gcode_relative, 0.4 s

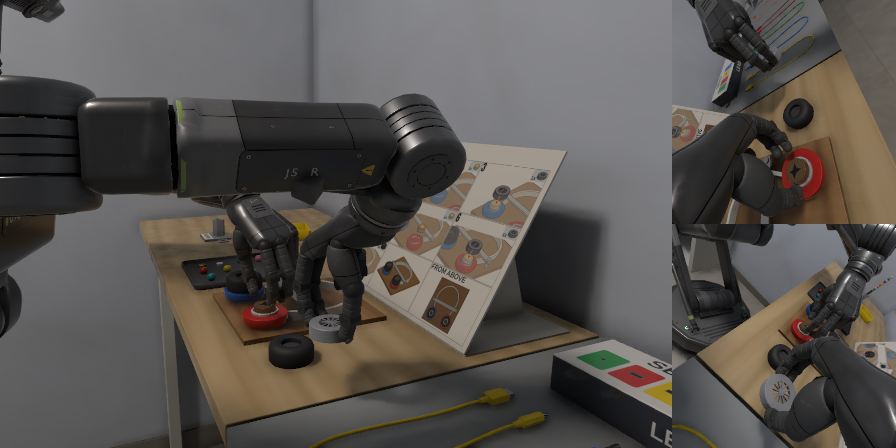R 533 -319 91, 0 0 -100, -48 88 0, 40, tips 16 19 124, 24 74 126, 6 74 125, -10 43 56, -22 42 51. L 463 -117 58, 8 3 -100, -57 82 -2, 42, tips 15 -19 125, 24 -75 125, 6 -75 125, -10 -40 66, -21 -39 60. Base. Camera 461 -853 315, 14 97 -21, 99 -14 0

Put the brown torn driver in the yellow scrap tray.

T1 G91 G1 X0.0 Y0.0 Z0.0 A0.0 B0.0 C0.0 S24.8
T2 G91 G1 X-0.1 Y0.1 Z-13.9 A0.0 B0.0 C0.0 S41.5
